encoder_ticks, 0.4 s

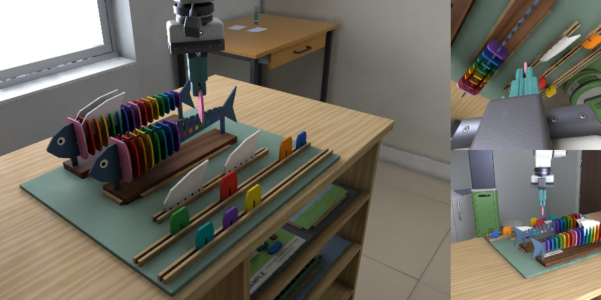R joints -84 76 101 85 -77 -78 11, 720 302 985, 0 0 -100, -26 -97 0, 3. Torso joints 584. Camera 25 604 1259, 78 -40 -48, -47 -88 -2
1091,2912,3202,3018,1175,1160,2174,3,584

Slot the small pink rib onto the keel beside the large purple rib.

1152,2893,3158,2891,1175,1151,2045,0,584
